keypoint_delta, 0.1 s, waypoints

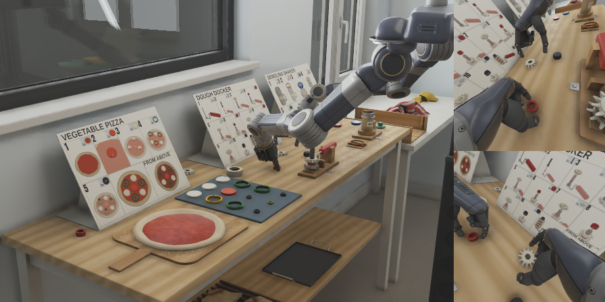R 237 659 2165, -8 94 -33, -97 0 23, 44, tips 15 6 125, 15 87 125, 6 44 74, -10 40 66, -22 39 60. L 184 697 2000, 34 94 4, 11 0 -99, 24, tips 15 -20 124, 15 -75 125, 6 -43 74, -10 -40 66, -22 -39 60. Base. Camera 713, 0 31 95, 100 0 0

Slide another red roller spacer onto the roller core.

R501499500504501499495501501t500499500i500500500m499500499r500500500l500500500 L501501499498500506499500497t500500500m499500499r501500500l500499500 B500500500
